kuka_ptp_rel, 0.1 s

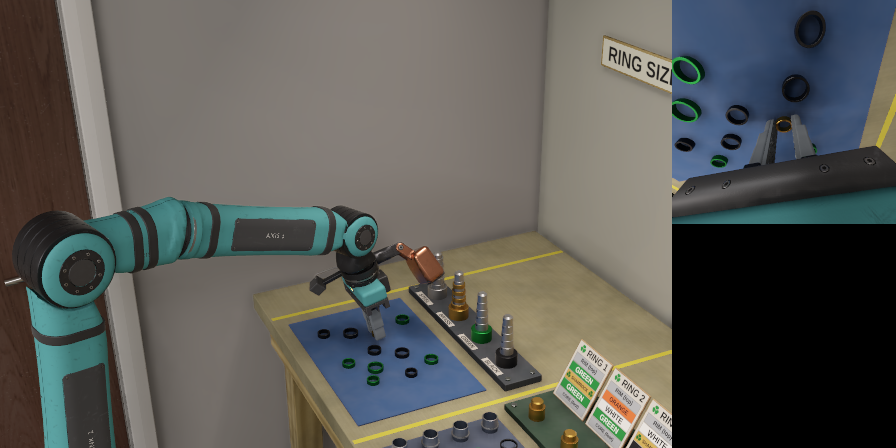R joints -20 -1 110 -4 59 20, 642 193 15, 21 1 -98, -3 100 0, 21. Camera 71 -1310 999, 29 86 -43, 94 -33 -4

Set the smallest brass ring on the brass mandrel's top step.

PTP_REL {A1 -0.01, A2 -0.08, A3 -0.50, A4 0.02, A5 0.58, A6 -0.04}
GRIP(13.7)
